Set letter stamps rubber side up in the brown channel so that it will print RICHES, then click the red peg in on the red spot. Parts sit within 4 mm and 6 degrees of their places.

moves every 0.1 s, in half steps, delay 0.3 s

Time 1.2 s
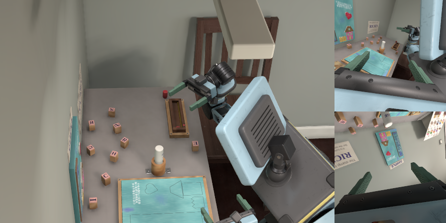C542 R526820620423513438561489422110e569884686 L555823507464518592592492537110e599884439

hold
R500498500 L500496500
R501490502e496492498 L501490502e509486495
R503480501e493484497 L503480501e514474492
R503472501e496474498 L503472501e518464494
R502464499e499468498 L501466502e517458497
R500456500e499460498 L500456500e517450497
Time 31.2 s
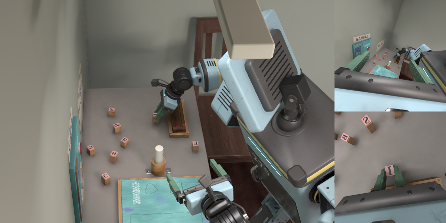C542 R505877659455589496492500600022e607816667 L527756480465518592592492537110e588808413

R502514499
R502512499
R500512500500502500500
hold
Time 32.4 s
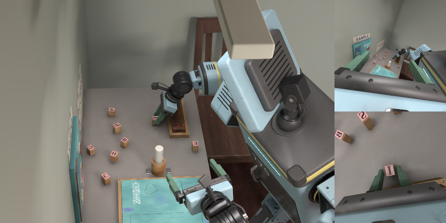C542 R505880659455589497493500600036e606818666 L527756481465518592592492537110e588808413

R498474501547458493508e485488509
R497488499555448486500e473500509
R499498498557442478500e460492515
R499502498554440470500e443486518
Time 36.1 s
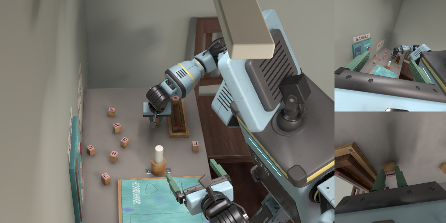C542 R504881658497591541400500493026e569804673 L527756480465518592592492537110e588808413

R536434525
R562436542500498500500
R582450556e626522488
R582474556e620526480
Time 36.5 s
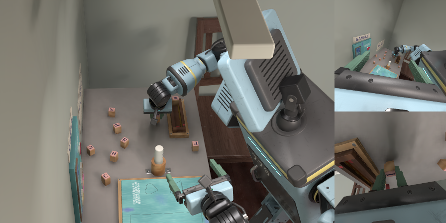C542 R506875659497591541400500493026e573804674 L527756480465518592592492537110e588808413

R569496545e593510480
R541512527e554510484
R516518511e524516490
R504518502500498500500e511522491
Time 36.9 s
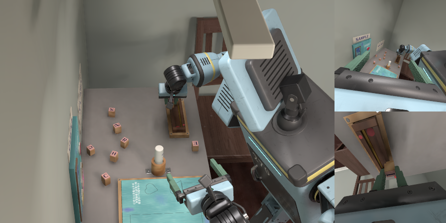C542 R521865670496592540400500492026e597808671 L527755481465518592592492537110e589808413

R500510500e505520492
R500504500500500500500e498510497
Re499506498
hold
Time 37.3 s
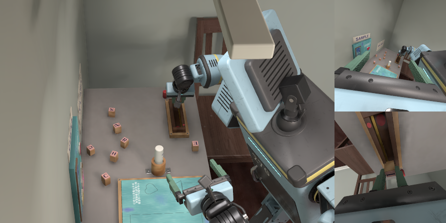C542 R527868674496591540400500491026e605811669 L527756480465518592592492537110e588808413

hold
hold
R499502503
R498504508
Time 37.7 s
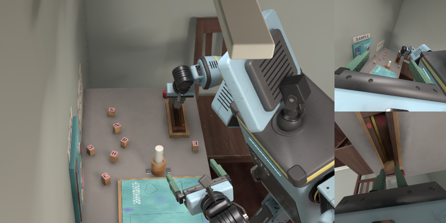C542 R527868674497591540400500491026e605813668 L527756480465518592592492537110e588808413

R498508513
R498510515
R498512515
R498512513
R498510508
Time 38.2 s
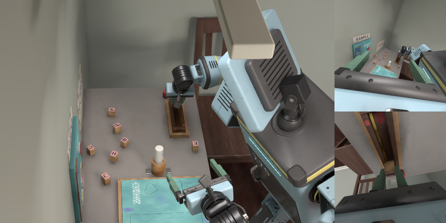C542 R527869675497591540400500491026e605813668 L527756480465518592592492537110e588808413

R498508504
R498506501
R498506501
R498506501
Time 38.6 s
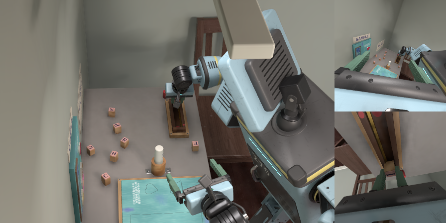C542 R526872678497591540400500491026e605813668 L527756480465518592592492537110e588808413

R498508501
R498510501
R499514503
R500512504
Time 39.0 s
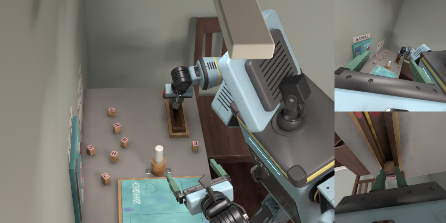C542 R526873678497591540400500491026e604814668 L527756480465518592592492537110e588808413

R500508504
hold
hold
hold
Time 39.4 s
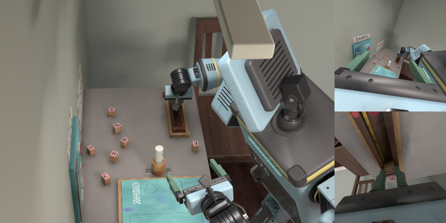C542 R526875679497591540400500491026e604814668 L527756480465518592592492537110e588808413

R501504502500500500510
R500500500
R500490500
R499478498
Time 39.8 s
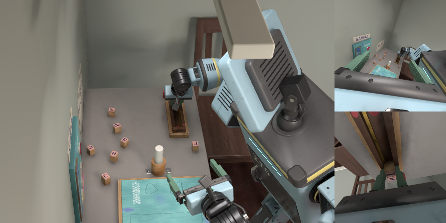C542 R526875679497591540400500491027e604814668 L527756480465518592592492537110e588808413

R496466493499502503500
R488458484500504507504
R472468461498510515500
R452484435494516525507
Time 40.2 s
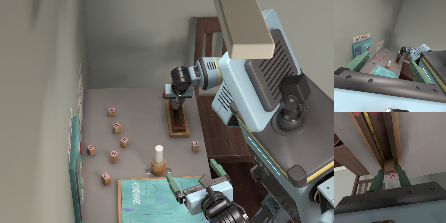C542 R525872679496591540400500492036e604814668 L527756480465518592592492537110e588808413

R436496412489520532500
R428498399485520534500
R424500392480522533500
R423500390476522530500
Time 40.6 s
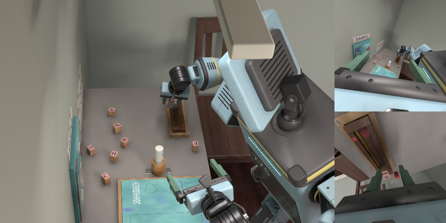C542 R520867670489592539401488499047e602816668 L527756480465518592592492537110e588808413

R426500391471522526500
R427500390468522524500
R426500388466522520500
R428500387464522517500
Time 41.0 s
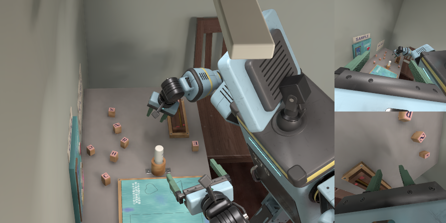C542 R501867645470591528409463521047e588826666 L527756480465518592592492537110e588808413

R428500387461520512500
R429500384459520506500e417538454
R430500386458520499500e414542442
R431502385459520497500e419542430
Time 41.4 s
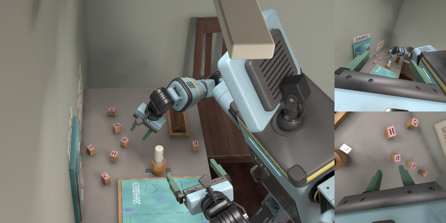C542 R486866620459591510421460546047e570834661 L527756480465518592592492537110e588808413

R433508387460520491500e424544419
R438512392462520488500
R451524410468516486500
R466530434477512488500
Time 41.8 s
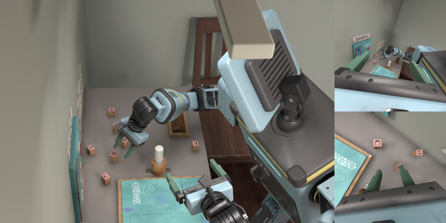C542 R470867596459591489430477568047e552842649 L527756481465518592592492537110e588808413

R480526463486508492500
R491516485493504497500
R498508497
hold
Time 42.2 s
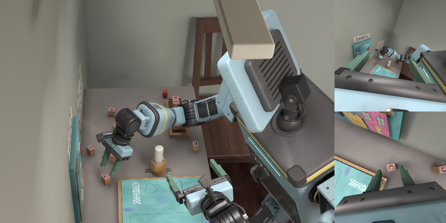C542 R461872579466591475438498578047e540849633 L527756480465518592592492537110e588808413

hold
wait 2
R501502502499500498494
R500506504
R501516509
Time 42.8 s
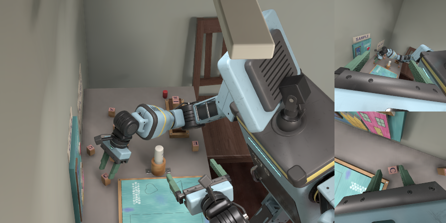C542 R460873578466590474438499579047e540851631 L527756480465518592592492537110e588808413

R502524511
R500528507
R496528500500500500497
R496524498
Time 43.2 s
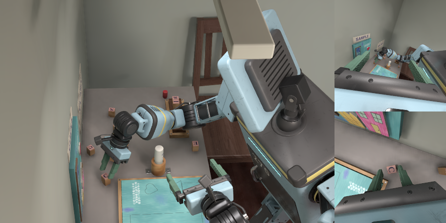C542 R460876580467591474438500579041e541851632 L527756480465518592592492537110e588808413

R498516497
hold
R498502501
R498500501500500500479
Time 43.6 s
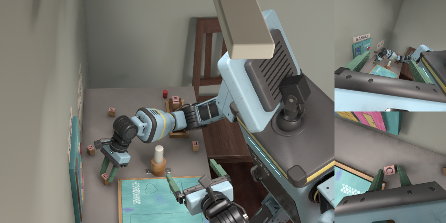C542 R460881580467591474438500579038e542852631 L527756480465518592592492537110e588808413

hold
hold
hold
hold
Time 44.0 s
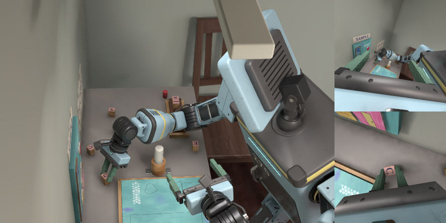C542 R459882580467591474438500579027e542852631 L527756480465518592592492537110e588808413

hold
R501490502
R502476503500502500500
R508452514500510500500
R519434528500522500500
R537436555500540500500e528498523
R551452579501554497500e549508527
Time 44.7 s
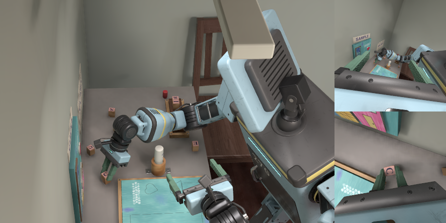C542 R459879580467591474439500579026e542852632 L527756480465518592592492537110e588808413

R565476594501564497500e567514527
R572494601501568497500e582520524
R574500605502570499500e585522514
R575502607502570499500
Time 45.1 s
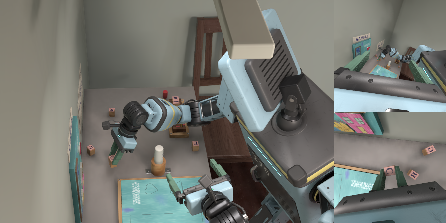C542 R467866591460590484463500593026e547851637 L527756480465518592592492537110e588808413

R577504606501570497500e581510510
R578504607501572497500e578482537
R581504608502572496500e578456561
R580502606501570497500e577442566
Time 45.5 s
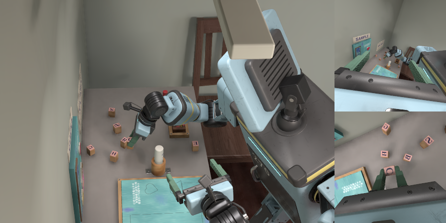C542 R483865613457590505513501599026e566855640 L527756480465518592592492537110e588808413

R580502604502568499500e576438557
R581502601502568499500e574436549
R581500601502570499500e569430542
R581500596501570497500e562428538
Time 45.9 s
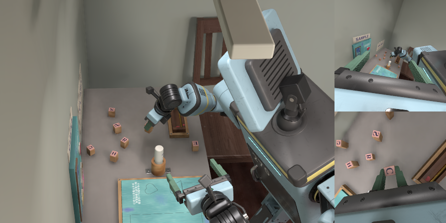C542 R500865636467591526562501579026e583848651 L527756480465518592592492537110e588808413

R572500585501562497500e550440526
R558500570502554499500e538454517
R538500545500538500500e523466512
R520504523500520500500e511480507
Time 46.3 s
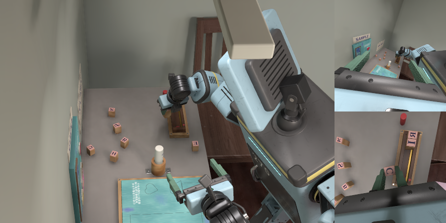C542 R518865658484591539593500538026e599833660 L527755480465518592592492537110e588808413

R508510509e503494501
R502514503e502498499
R500512500500500500500e501502497
R499508498
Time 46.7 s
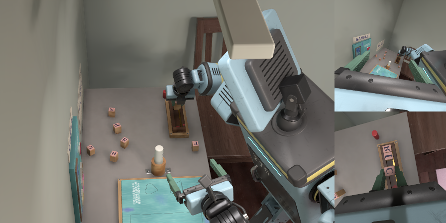C542 R527865668496591542599500510026e604825663 L527756480465518592592492537110e588808413

hold
hold
R500500500
hold
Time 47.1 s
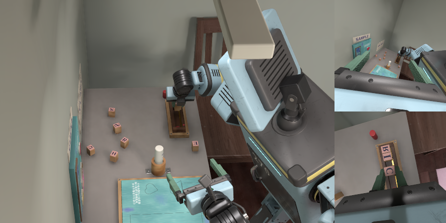C542 R527868669496591542600500509026e605826663 L527755480465518592592492537110e589808413

hold
R499502503
R500506507
R500510512
R501512513
R500514512
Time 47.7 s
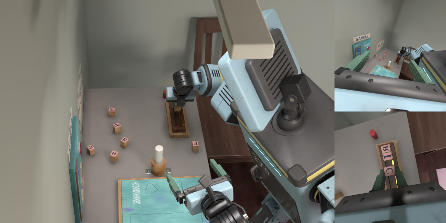C542 R527868669496591542600500509026e605826663 L527756480465518592592492537110e589808413

R499514510
R500512507
R499510503
R498506501
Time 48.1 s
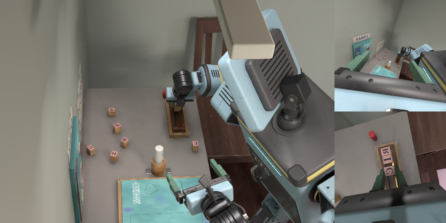C542 R527871672496591542600500509026e606826662 L527756480465518592592492537110e589808413

R496504500
R496506500
R498508501
R500510504
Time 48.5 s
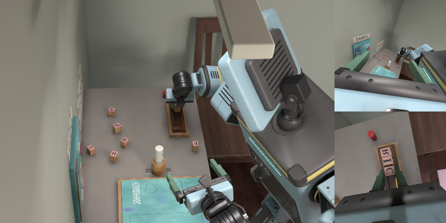C542 R527873673496591542600500509026e606826662 L527756480465518592592492537110e589808413

R500514504
R500512504
R499508505
hold
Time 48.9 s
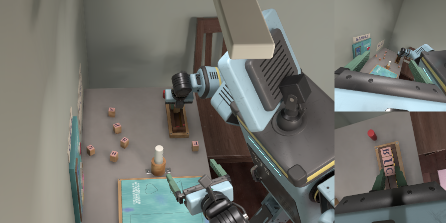C542 R526875673496591542600500509026e605827662 L527756480465518592592492537110e589808413

R500508504
hold
hold
R500504504
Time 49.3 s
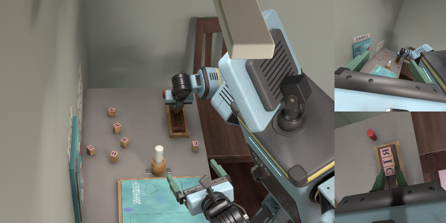C542 R526876674496591542600500509026e605827662 L527756480465518592592492537110e589808413

hold
hold
R500506504
R500508507
R501508509
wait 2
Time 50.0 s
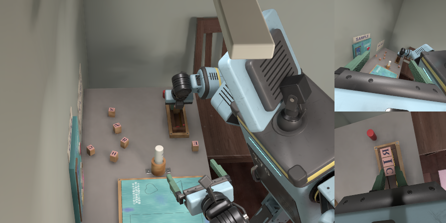C542 R526876674496591542600500509026e606827662 L527756480465518592592492537110e589808413

R500506504500500500510
R500502504
R499494503
R499480498e495488508
R495464491502496499500
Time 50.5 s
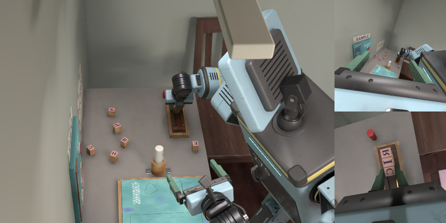C542 R526876674496591542600500509036e606827661 L527756480465518592592492537110e589808413

R486454485502490499504
R463466466500480500500
R444484445500470500507
R428496426500462500500e431492520
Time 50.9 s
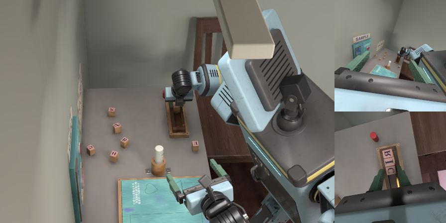C542 R525871673495590542599500511040e605825663 L527756480465518592592492537110e588808413

R416500413498458501500e413486522
R411502409497456499500e401484517
R412500406499454498500e393478512
R412502406500454500500e390470507
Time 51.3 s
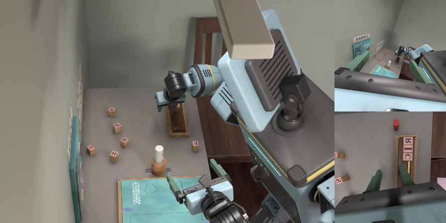C542 R512867660485590540594500535047e595824666 L527756480465518592592492537110e588808413

R412502406498456501500e389462501
R411500404497456502500e386444496
R415502404497456499500e382422489
R429504419497462499500e390406479
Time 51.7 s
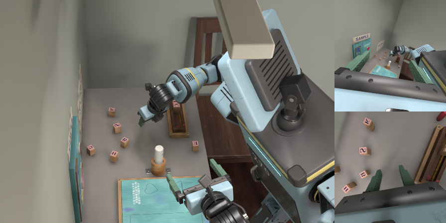C542 R493868639473591533577499564047e571819669 L527756480465518592592492537110e588808413

R443506439498470501500
R451510450498474501500e412380457
R453516451498474501500e416402445 Le498502501
R457528451497474499500e428436441
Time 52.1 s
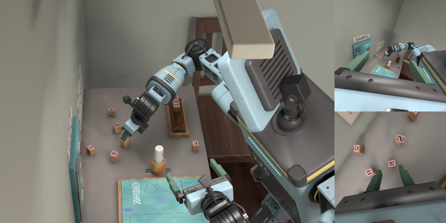C542 R476868621465591524554499584047e545802666 L527756480465518592592492537110e588808413

R469526463497482499500e450464455
R485518483500490500500e474490476
R495506496
R500502500
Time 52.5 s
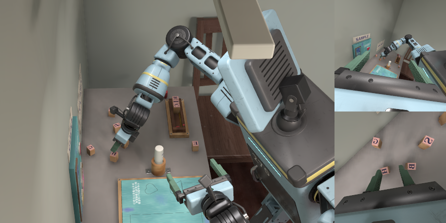C542 R466872610461591516537500593047e526780655 L527756480465518592592492537110e588808413

hold
hold
hold
hold
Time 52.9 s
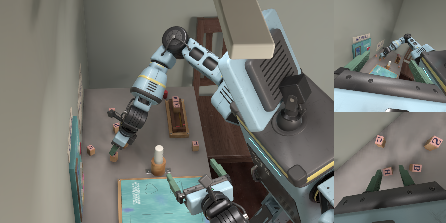C542 R465874609461591515535499594047e523779652 L527756481465518592592492537110e588808413

hold
R496502498500500500494
R495504496
R491512493
R489518493
R488524495499498498500
R492524498497498499497
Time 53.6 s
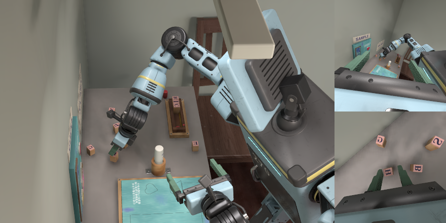C542 R464874608461591515535500594041e522779651 L527756480465518592592492537110e588808413

R496520500
R498512501
R498506501
hold
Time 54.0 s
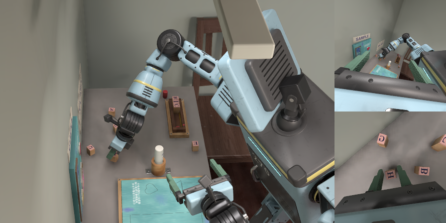C542 R462879607461591514534500594038e518779647 L527756480465518592592492537110e588808413

hold
R500500500500500500479
hold
hold
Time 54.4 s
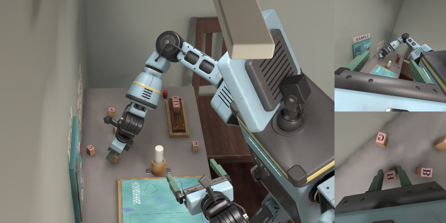C542 R461881607461591513534501594038e518779646 L527756480465518592592492537110e588808413

hold
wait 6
R500490500
R503476501500498500500
R512452509500488500500
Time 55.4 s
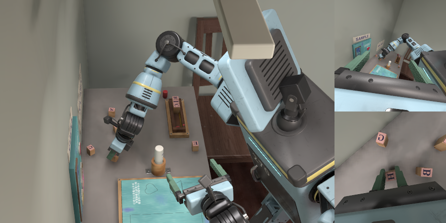C542 R461881607461591513534501594026e518779646 L527756480465518592592492537110e588808413

R521436516500478500500e576528573
R527448519500472500500e595572585
R530468524501468502500e604608573
R530480524499468503500e606624553
